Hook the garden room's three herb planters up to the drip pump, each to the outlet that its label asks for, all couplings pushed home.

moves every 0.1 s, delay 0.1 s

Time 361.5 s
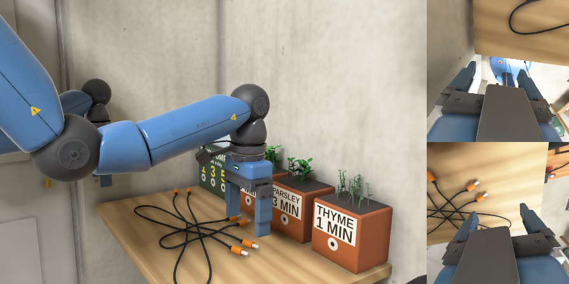C512 R516576422500600500546500411094e448529382 L425576493500600500547500411094e359543455

hold
B503496495
B509485482
B516472466
B522461453
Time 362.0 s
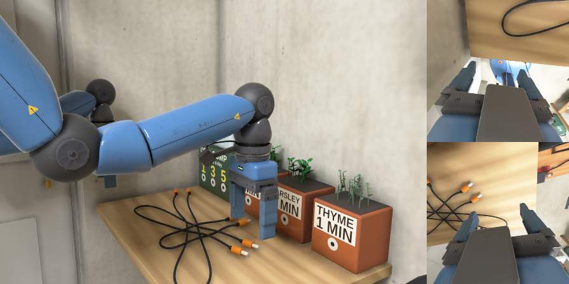C512 R519575415501600499543499410094e450529378 L431576489501600499543499410094e363543453

R507504494 B525455447
B525455448
B521462455
B515473467
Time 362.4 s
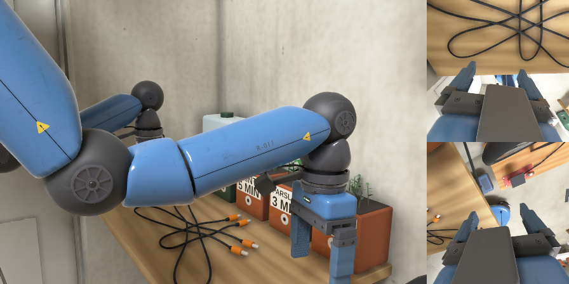C512 R541577375499600500528500404094e464529353 L466577463499600500529501404094e389543441

B506488483
hold
hold
hold
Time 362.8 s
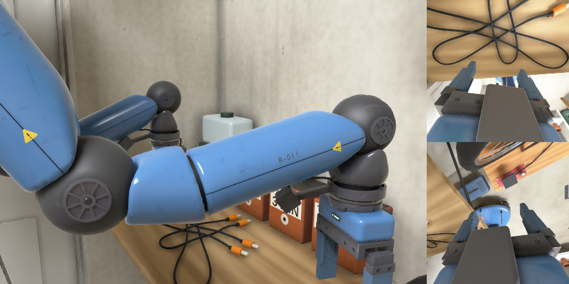C512 R543576365500600500524500403094e468529342 L472576455500600500524500403094e399543434

hold
hold
hold
hold
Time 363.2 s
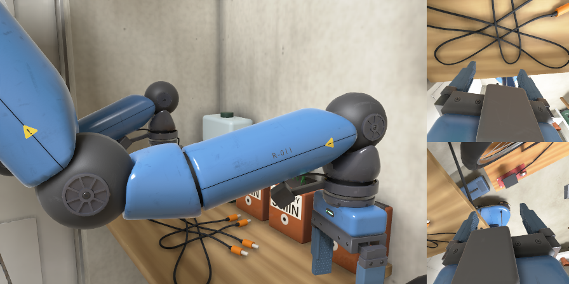C512 R543577365500600500524500403094e467529343 L472577456500600500524500403094e399543435

hold
hold
R496493499500500498500 L504500504500498498460
R494488493501500495500 L513500506501495495460
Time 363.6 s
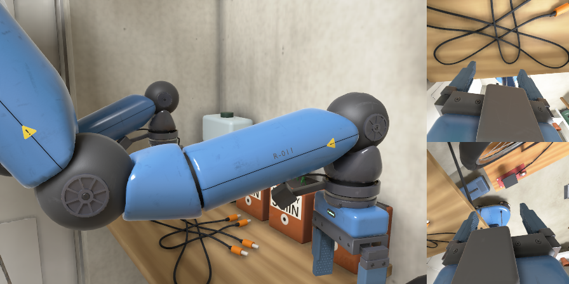C512 R543576365500600500524500403094e468529342 L472576456500600500525500403094e399543434

R490480487503500491500 L527501513503490492460
R485472483503500488500 L540503520504485490460
R482467483503500487500 L549507527506481488460
R482468485503500487500 L554511531507478486470
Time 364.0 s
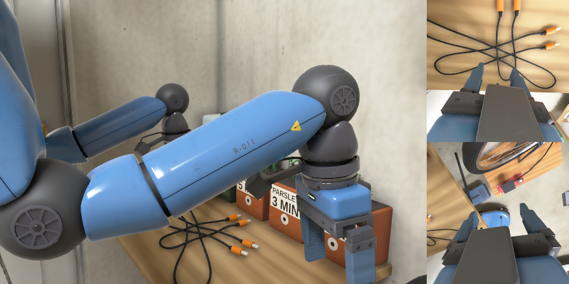C512 R539568361513599503524500403094e458534339 L483577462510599504538500408060e404542436

R487475489503500490500 L553514531508478486500
R492484492502500494500 L547516528509480488500
R497493496 L535514520508485491500
R500499498500500499500 L522510512506491494500
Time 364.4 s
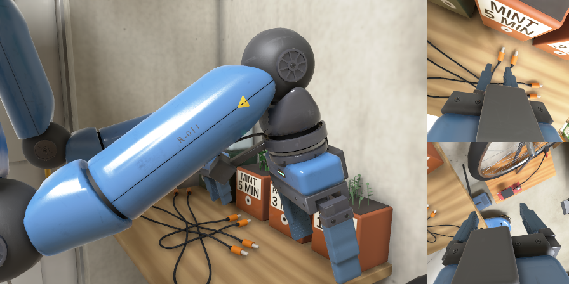C512 R533556355528596507524500403094e448538335 L505584475525595521566500424030e415540439

L510505506503496496500
hold
hold
hold
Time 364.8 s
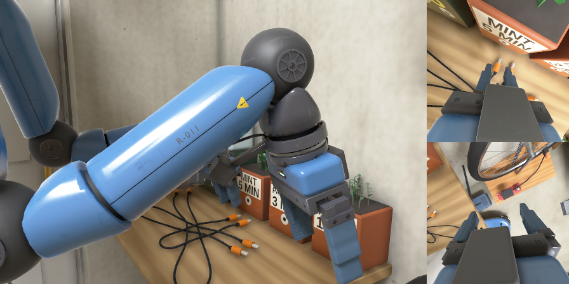C512 R533556355529595507524500403094e448539335 L511586478528592528572499430030e418539440

hold
R500500500
hold
hold
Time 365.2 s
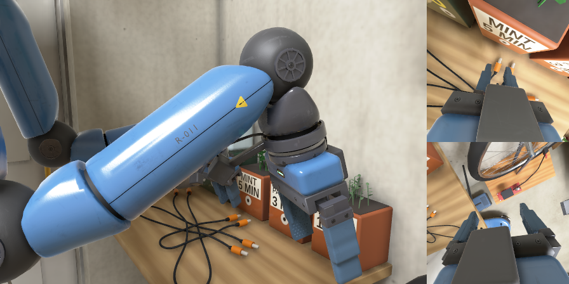C512 R533556355529595507524500403094e448539335 L511586478528592528572499430030e418540440

hold
hold
hold
L501500499
hold
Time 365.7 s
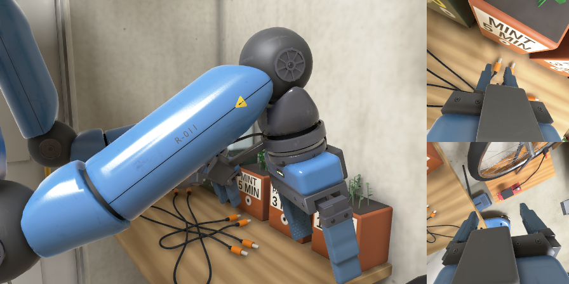C512 R533556355529595507524500403094e447539335 L511586478528592528572499430030e418540440

hold
R500499499
hold
hold
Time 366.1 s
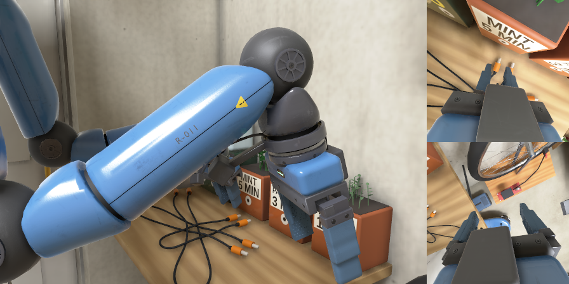C512 R533556355529596507524500403094e448539335 L511586478528592528572499430030e418539440

L500507500500506501500
L500514500500511501500
L499520500500511500500
L499521500501509500500
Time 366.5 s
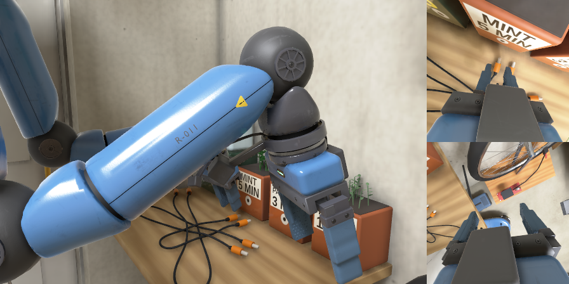C512 R533556355529595507524500403094e448539335 L511589478529592527567500426030e417540440

L499517500500505500500
R500500500 L500511500500502500500
L500505500
hold
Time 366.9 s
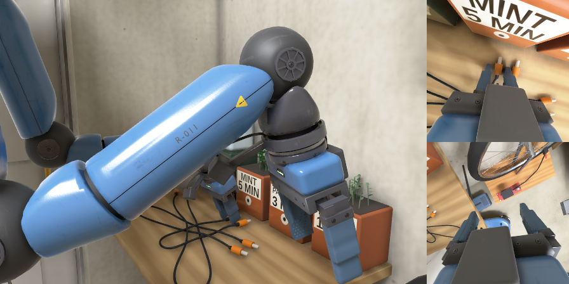C512 R533556355529595507524500403094e448538335 L511597478532592523559500419030e416540440

L500500500500500500470
hold
hold
hold
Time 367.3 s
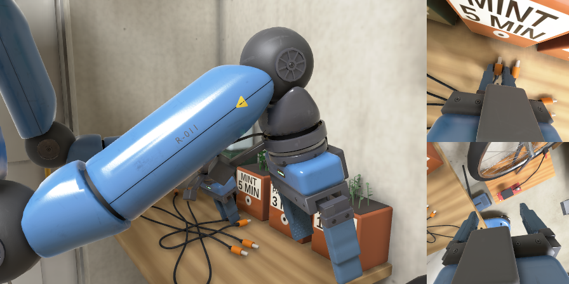C512 R533556355529595507524500403094e448538335 L511597478532592523558500419016e416540440

hold
hold
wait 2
L500496500
L499490501
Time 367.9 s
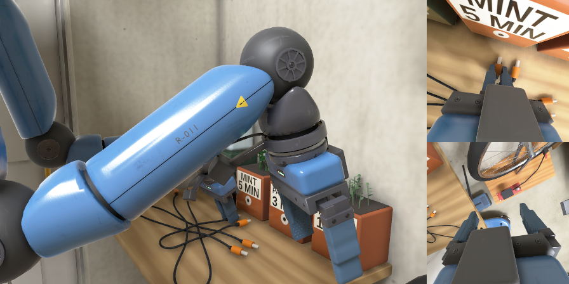C512 R533556355529595507524500403094e448538335 L511597478532592523558500419015e416540440

L495481506
L490474512500501500500
L483476522500502500500
L477482531500503500500
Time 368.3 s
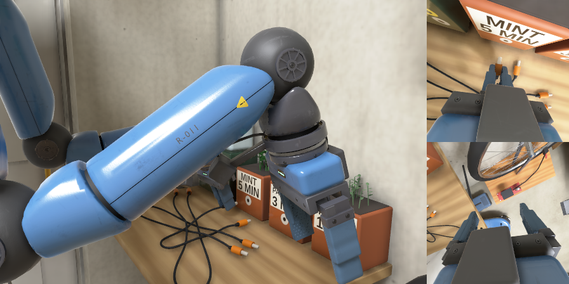C512 R533556355529595507524500403094e448538335 L508588482532592523557500418015e415540440

L475491537500503500500
L477498541500503500500
L483506541500503500500
L490510538500502500500
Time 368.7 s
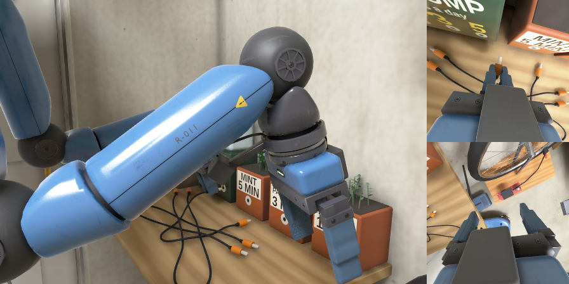C512 R533556355529595507524500403094e448538335 L498585498534592521553500415015e411541443

L497510528500502500500
L502507517
L502503508
hold
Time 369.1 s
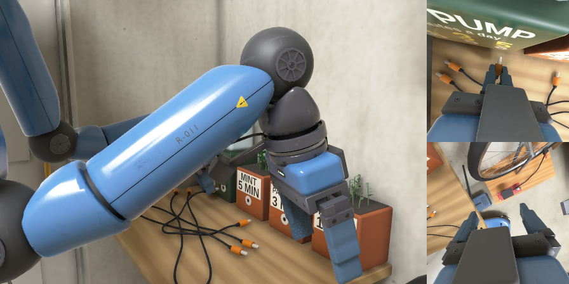C512 R533556355529595507524500403094e448538335 L497589509534592520551499414015e414539448

hold
hold
hold
hold
hold
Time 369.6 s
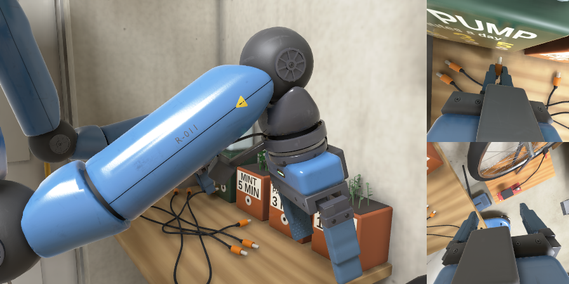C512 R533556355529595507524500403094e448538335 L497589509534592520551500414015e414539448

L504499502
L507499504500501501500
L510498506
L512499507
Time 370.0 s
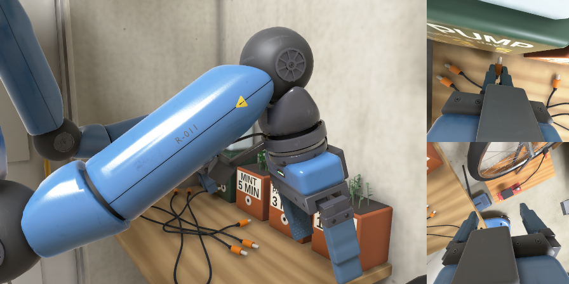C512 R533556355529595507524500403094e448538335 L499589510534592520551500414015e416539449

L512499507
L511499506
L513498507
L515498509501500498500
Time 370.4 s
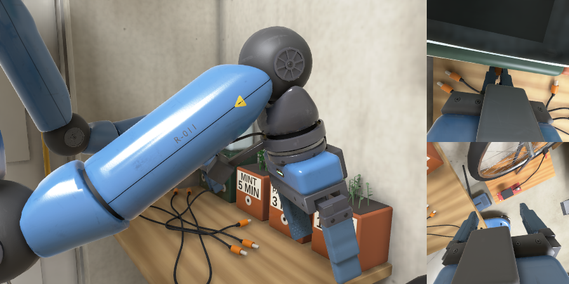C512 R532556355529595507524500403094e448538335 L503589513532593519551500414015e420537453

L516498510
L517498510
L517498510
hold
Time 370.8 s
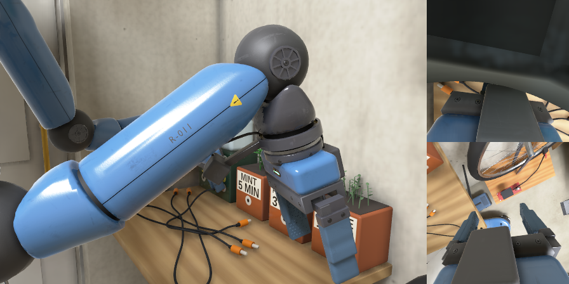C512 R532555354529595508524500403094e447539335 L504589514531593518551500414015e423535455

hold
hold
L511498506
L507498504
L503498501
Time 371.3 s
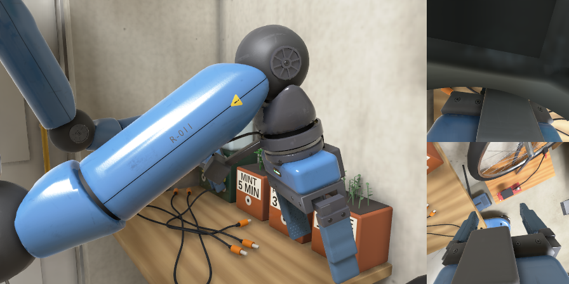C512 R532556354529595507524500403094e448539335 L504589514531593518551500414015e423536455

L500498499501500498500
L500498498
L500498498
hold
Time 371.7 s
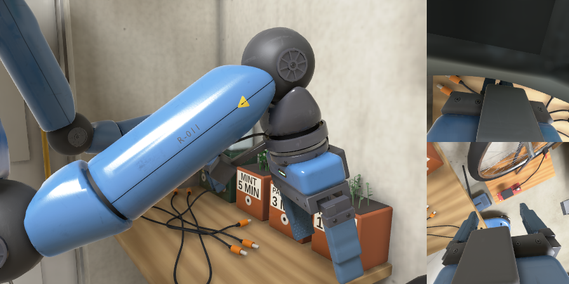C512 R533556355529596507524500403094e448538335 L504589514533593519551500414015e421537453

hold
L499499499500500500500 B500500500
L499499499
hold
hold
L500499500
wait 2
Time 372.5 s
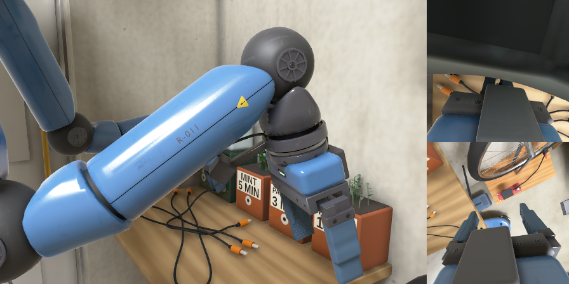C512 R533556355529595507524500403094e448538335 L504589514533592519551500414015e421536453

hold
L500499500500500500516
hold
hold
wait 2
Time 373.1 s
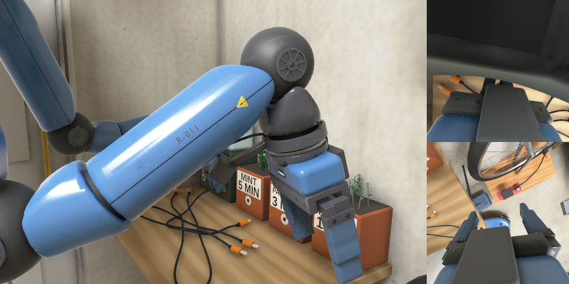C512 R533556355529595507524500403094e448538335 L504589514533593519551500414017e421536453

L499500500
hold
L498497498
L495493495500501499500
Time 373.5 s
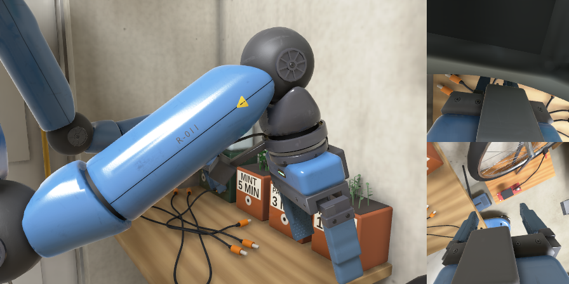C512 R533556355529595507524500403094e448538335 L504589514533593519551500414031e421536453

L492487489500500499500
L490482482
L496482471501498500500
L504487458501496500500
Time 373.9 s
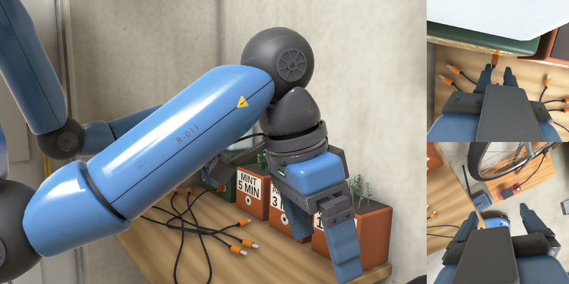C512 R533556355529595507524500403094e448538335 L501583508533592520552500414031e418538450

L514494449500496499500
L523500445500496499500
L527506447500495499500
L527510451500495500500
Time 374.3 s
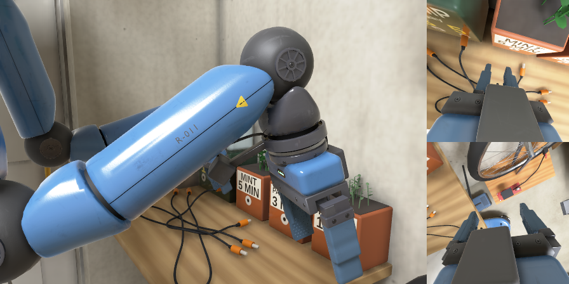C512 R533556355529595507524500403094e448538335 L506581488533592523556500417031e415540442

L522511461500497500500
L515510475500498499500
L508507487
hold
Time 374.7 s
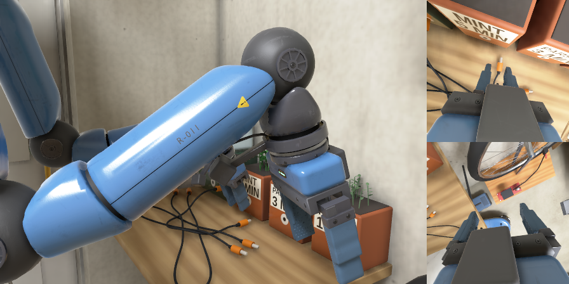C512 R533556355529595507524500403094e448538335 L516586470532591525561500421031e419539439

hold
hold
hold
hold
hold
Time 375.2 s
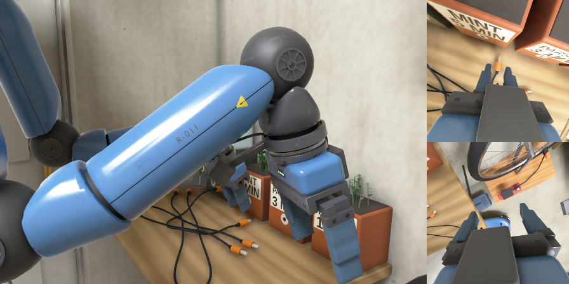C512 R533556355529595507524500403094e448538335 L517586470532591525561500421031e420539438

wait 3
L499500500
hold
hold
L500501500
L501507500
L502514500499500501500
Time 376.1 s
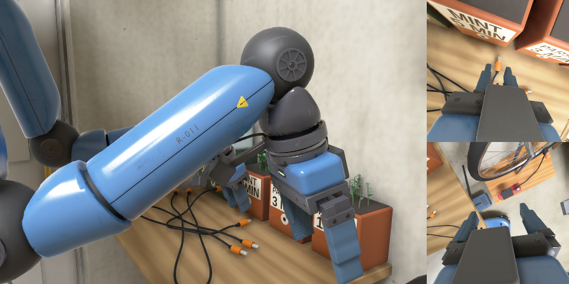C512 R533556355529595507524500403094e448538335 L516586470532591525561500421031e419539438

L501519499
L501522499500499500500
L500518499
L500511500500500500500
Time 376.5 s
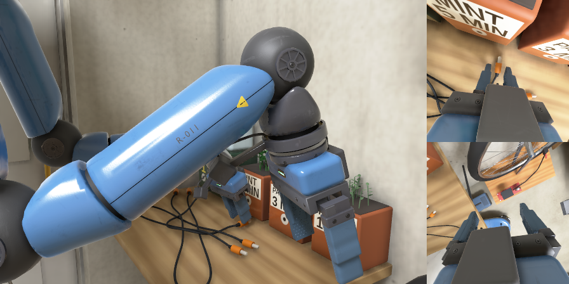C512 R533556355529595507524500403094e448538335 L517594470531592524562500421031e420539439

L500505500
hold
hold
L499500500500500500470
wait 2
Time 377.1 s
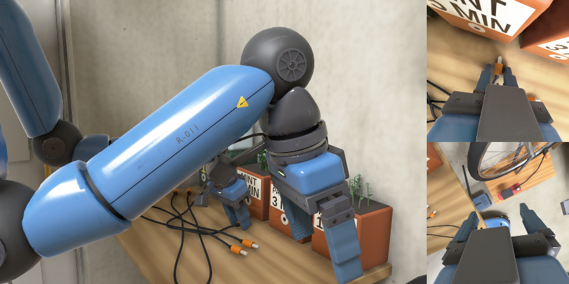C512 R533556355529595507524500403094e448538335 L517597469531592525562500421030e421539439

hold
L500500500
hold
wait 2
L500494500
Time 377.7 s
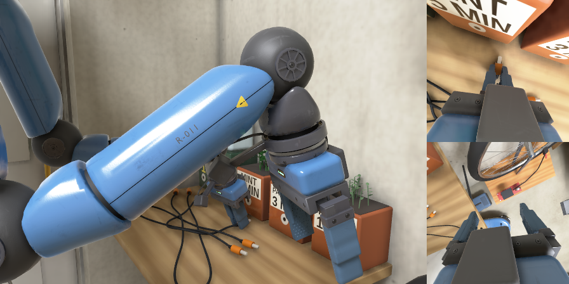C512 R533556355529595507524500403094e448538335 L517597469531592525562500421015e420539439

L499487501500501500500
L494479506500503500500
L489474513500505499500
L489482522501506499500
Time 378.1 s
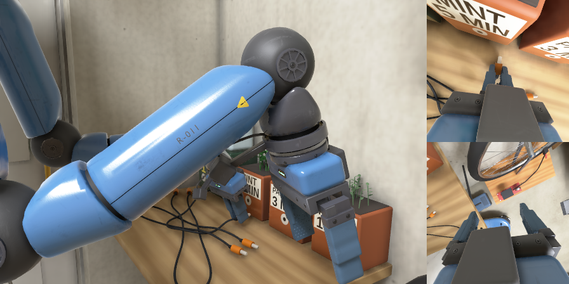C512 R533556355529596507524500403094e448539335 L516592471532592524560500420015e419539439

L491495528501507500500
L497504524501505500500
L503508517501503499500
L504506508
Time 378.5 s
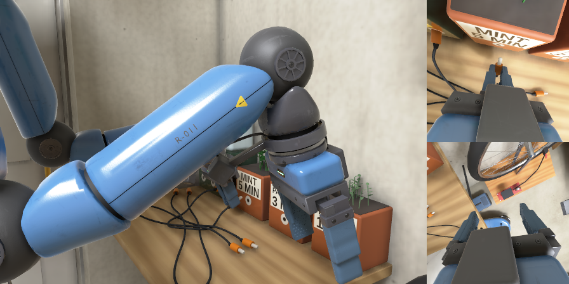C512 R533556355529595507524500403094e448538335 L512588480535591522553500415014e417540441

L501501502500501500500
hold
hold
hold
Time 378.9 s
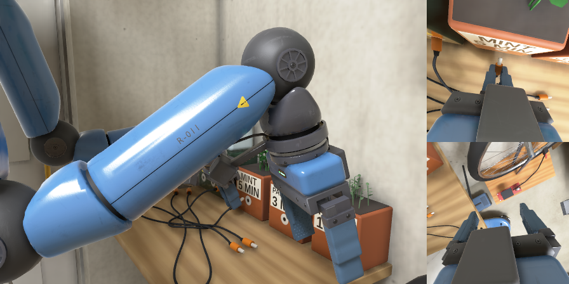C512 R533556355529595507524500403094e448538335 L514590483536591521551500414014e418539442

hold
hold
L499503499
L497507498
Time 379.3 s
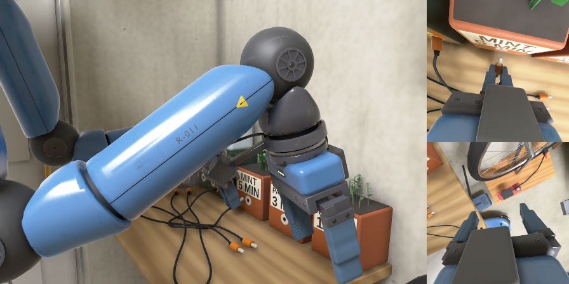C512 R533556355529595507524500403094e448538335 L513590483536591521551500414014e418539442

L494510496500500501500
L493512496499500501500
L494511497
L496509498500500501511
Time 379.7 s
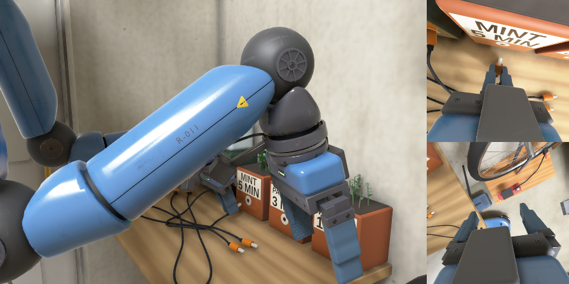C512 R533556355529595507524500403094e448538335 L512593482535591521551500414014e416540441

L497506498
L498505499
L499505499
hold
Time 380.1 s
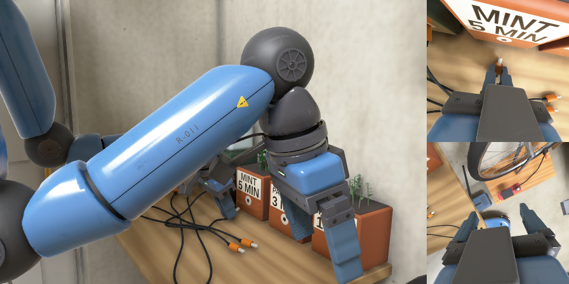C512 R533556355529595507524500403094e448538335 L511596481535592521551501414016e415540441

L501501501
hold
hold
hold
hold
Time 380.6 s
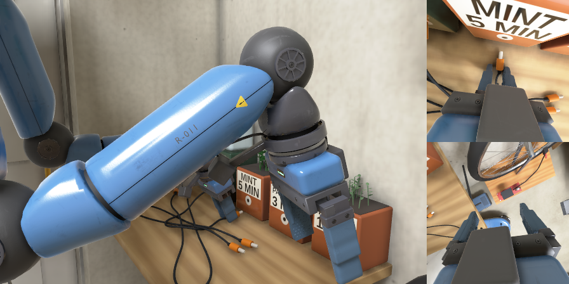C512 R533556355529595507524500403094e448538335 L510597481534592520551500414025e415540441

L502500501501499498500
L504499502502497496500
L505499502504496493500
L506499502505496492500
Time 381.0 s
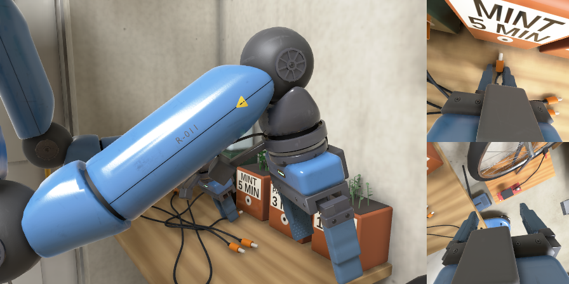C512 R533556355529595507524500403094e448539335 L511597481536591522552500415025e415540440

L505500502504497493500
L504501501503497495500
L502501501502498497475
hold
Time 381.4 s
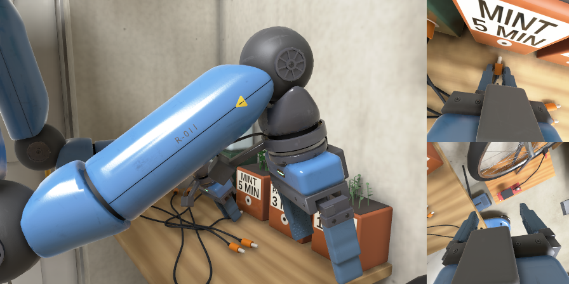C512 R533556355529595507524500403094e448538335 L513597482544585530557500418025e412541439

hold
hold
hold
hold
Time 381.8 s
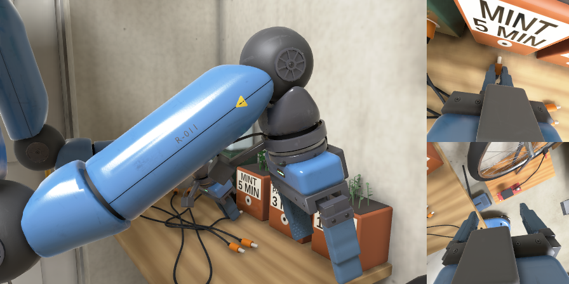C512 R533556355529595507524500403094e448538335 L513597482544584531557500418015e411541439

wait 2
L501497500
L500492500499501501500
L498482499499502502500
L496476499498502503500
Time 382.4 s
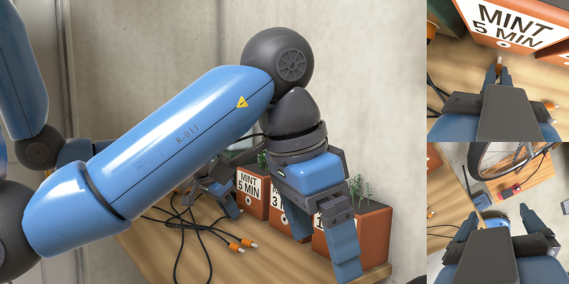C512 R533556355529595507524500403094e448539335 L513595482544585530557500418015e412541439

L496481500497503504500
L499490501497504504500
L503500503498504504500
L505506504499503503500
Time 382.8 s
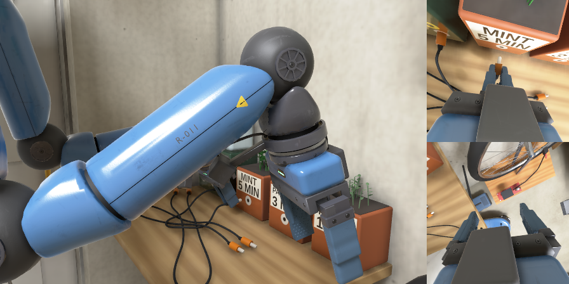C512 R533556355529595507524500403094e448538335 L512588482541588525553499415015e413541440

L504505503
hold
hold
hold
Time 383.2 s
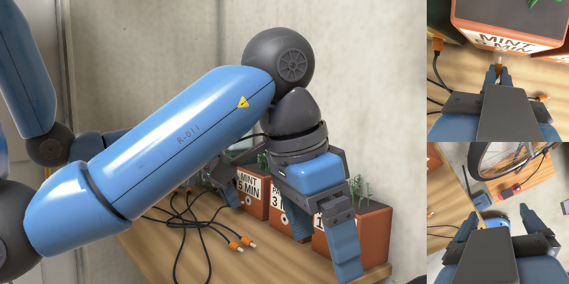C512 R533556355529596507524500403094e448538335 L513590483539589523551500414015e416540441

hold
hold
hold
hold
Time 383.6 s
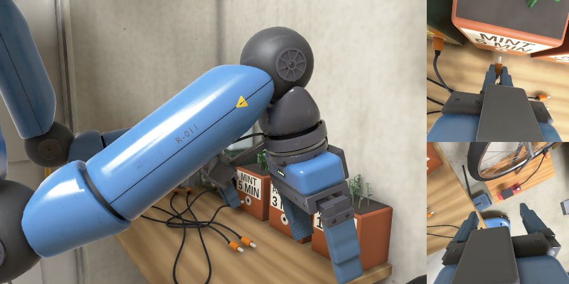C512 R533556355529595507524500403094e448538335 L513590483539589523551500414015e416540441

L503499502
L507499504
L510499506
L511499506
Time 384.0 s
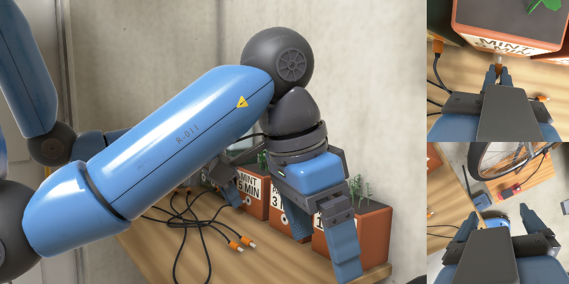C512 R533556355529595507524500403094e448538335 L515589484539589523551500414015e417540442

L511499506
L511499507
L515498509
L517498510
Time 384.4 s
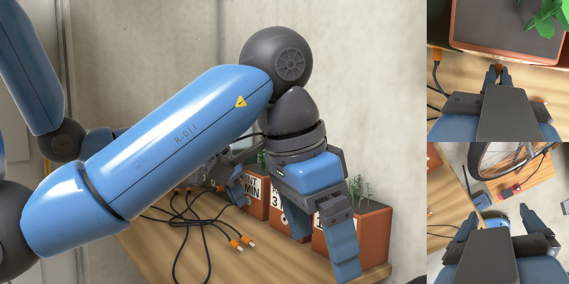C512 R533556355529595507524500403094e448538335 L518589485538590522551500414015e422538444

L518498511
L519498512502500496500
L519498511
hold
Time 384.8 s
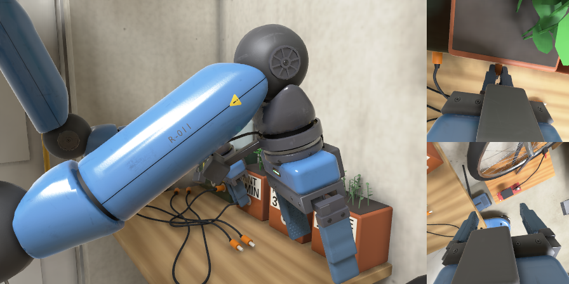C512 R531555354529595508524500403094e447539335 L519589486536591521550500414015e425537445

hold
hold
hold
hold
